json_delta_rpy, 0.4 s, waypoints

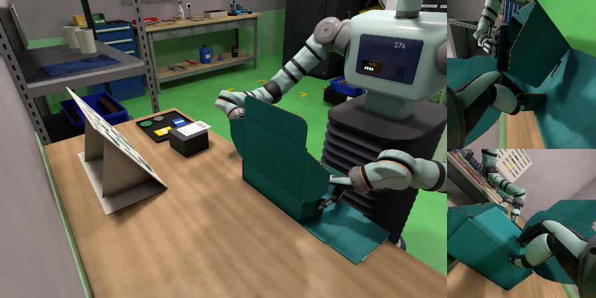R 509 -126 893, 5 47 -88, 9 87 48, 28, tips 12 19 104, 18 61 105, 3 59 105. L 523 117 843, 53 -11 -84, -5 99 -16, 0, tips 9 -33 103, 15 -42 104, 3 -45 106. Base. Camera 1024 427 1355, -48 -71 -52, -81 58 -4

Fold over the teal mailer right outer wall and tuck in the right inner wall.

{"right": {"position": {"x": -0.7, "y": 0.5, "z": -10.6}, "rotation": {"roll": -1.3, "pitch": 0.4, "yaw": 0.2}, "grip": 0.32, "thumb": {"thumb_x": 0.2, "thumb_y": -0.1, "thumb_z": 0.0}, "index": {"index_x": 1.0, "index_y": -7.0, "index_z": 0.0}, "middle": {"middle_x": 0.0, "middle_y": 2.0, "middle_z": 2.0}}, "left": {"position": {"x": -1.6, "y": 4.3, "z": -3.7}, "rotation": {"roll": 0.8, "pitch": -13.1, "yaw": 2.2}, "thumb": {"thumb_x": 8.3, "thumb_y": -15.0, "thumb_z": -6.0}, "index": {"index_x": 1.7, "index_y": 8.5, "index_z": -3.8}, "middle": {"middle_x": 0.9, "middle_y": 10.7, "middle_z": -5.9}}}
